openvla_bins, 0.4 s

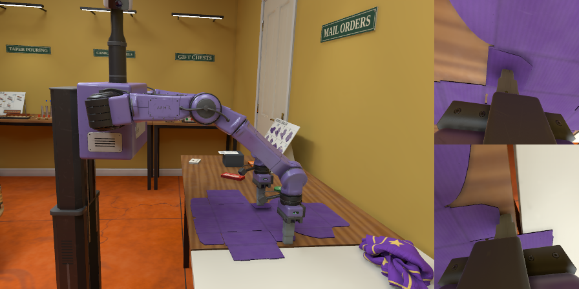R 225 303 1062, -3 99 16, 16 16 -97, 0. L 176 235 1356, -3 99 13, 17 13 -98, 0. Base. Camera 1306, 4 -98 -19

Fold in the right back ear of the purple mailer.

128 123 132 132 128 129 0 128 128 128 128 128 128 0 128 128 128
